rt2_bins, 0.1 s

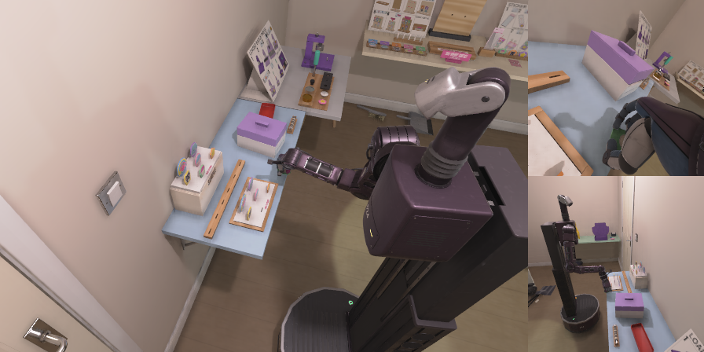R 337 -481 45, 18 1 -98, 4 -100 0, 9, tips 14 23 91, 18 52 92, 5 38 52, -9 36 47, -18 35 43. Base. Camera 357 442 1019, 3 -67 -74, -100 -9 4

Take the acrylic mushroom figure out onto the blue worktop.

0 127 126 124 128 128 113 255 128 128 128 128 128 128 128 128 128 128 128 128 128 128 128 128 128 128
